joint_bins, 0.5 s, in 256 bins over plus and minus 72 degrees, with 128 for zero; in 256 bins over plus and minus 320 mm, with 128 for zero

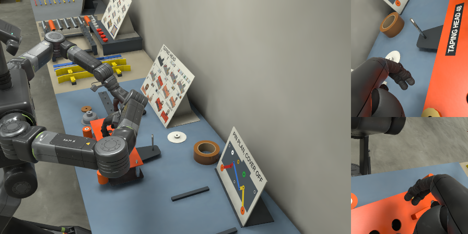R joints 94 43 -91 106 126 -76 -70, 347 -97 182, 0 -1 -100, -63 77 -1, 56, tips 15 11 124, 24 82 126, 7 82 126, -10 40 66, -22 39 60. L joints 97 55 -107 113 79 -41 15, 451 154 112, 0 0 -100, -67 75 0, 55, tips 12 -9 124, 23 -79 125, 7 -79 125, -10 -40 66, -21 -39 59. Torso joints 332. Base. Camera 128 -1243 1063, 32 76 -56, 92 -38 1

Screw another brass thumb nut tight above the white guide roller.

129 128 128 129 128 128 129 149 128 128 128 128 128 128 128 128 128 128 128 128 128 128 128 130 128 126 139 117 126 144 129 129 127 128 128 128 128 128 128 128 128 128 128 128 128 128 127 128 128 128
